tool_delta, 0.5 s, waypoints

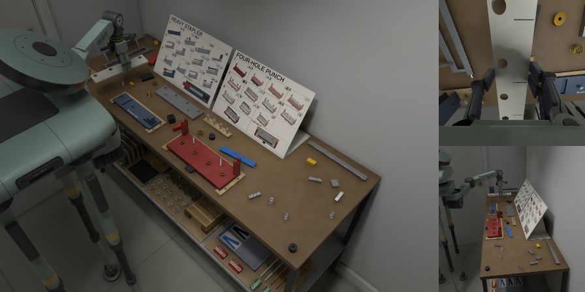R -466 1098 1570, 0 100 5, 59 4 -80, 65. Base. Camera 1201, 0 73 68, 100 0 0

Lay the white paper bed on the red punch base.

R496698458496499548490 B500500500
